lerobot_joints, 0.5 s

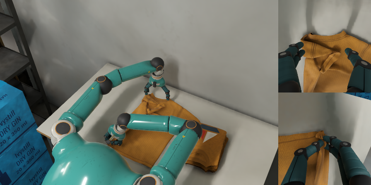R joints 120 27 -79 117 82 -62 21, 299 168 32, -6 43 -90, -11 89 43, 0, tips 0 -10 145, 12 3 147, -12 1 146. L joints 118 40 -73 48 -92 93 -45, 685 150 60, 4 4 -100, 20 -98 -3, 110, tips 0 65 146, 12 -63 147, -12 -62 147. Torso joints 352. Camera -362 -589 1327, 55 46 -70, 60 -80 -5
{"right_j1.pos": 119.9, "right_j2.pos": 27.4, "right_j3.pos": -78.7, "right_j4.pos": 117.4, "right_j5.pos": 81.6, "right_j6.pos": -61.6, "right_j7.pos": 21.2, "right_grip.pos": 0, "right_thumb_x.pos": 0.0, "right_thumb_y.pos": -9.5, "right_thumb_z.pos": 144.9, "right_index_x.pos": 11.5, "right_index_y.pos": 3.3, "right_index_z.pos": 146.7, "right_middle_x.pos": -11.5, "right_middle_y.pos": 1.0, "right_middle_z.pos": 146.2, "left_j1.pos": 117.6, "left_j2.pos": 40.1, "left_j3.pos": -72.5, "left_j4.pos": 48.5, "left_j5.pos": -92.5, "left_j6.pos": 93.3, "left_j7.pos": -44.6, "left_grip.pos": 87, "left_thumb_x.pos": 0.0, "left_thumb_y.pos": 64.5, "left_thumb_z.pos": 145.6, "left_index_x.pos": 11.5, "left_index_y.pos": -63.1, "left_index_z.pos": 147.0, "left_middle_x.pos": -11.5, "left_middle_y.pos": -62.3, "left_middle_z.pos": 147.0, "t1.pos": 352.3}

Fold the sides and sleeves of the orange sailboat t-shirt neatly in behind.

{"right_j1.pos": 119.9, "right_j2.pos": 27.4, "right_j3.pos": -78.7, "right_j4.pos": 117.4, "right_j5.pos": 81.6, "right_j6.pos": -61.5, "right_j7.pos": 21.2, "right_grip.pos": 0, "right_thumb_x.pos": 0.0, "right_thumb_y.pos": 19.3, "right_thumb_z.pos": 127.5, "right_index_x.pos": 11.5, "right_index_y.pos": -19.2, "right_index_z.pos": 133.1, "right_middle_x.pos": -11.5, "right_middle_y.pos": -21.3, "right_middle_z.pos": 133.1, "left_j1.pos": 116.3, "left_j2.pos": 39.7, "left_j3.pos": -72.3, "left_j4.pos": 47.3, "left_j5.pos": -92.2, "left_j6.pos": 92.1, "left_j7.pos": -42.9, "left_grip.pos": 88, "left_thumb_x.pos": 0.0, "left_thumb_y.pos": 64.6, "left_thumb_z.pos": 145.6, "left_index_x.pos": 11.5, "left_index_y.pos": -63.4, "left_index_z.pos": 146.9, "left_middle_x.pos": -11.5, "left_middle_y.pos": -62.7, "left_middle_z.pos": 146.9, "t1.pos": 352.3}
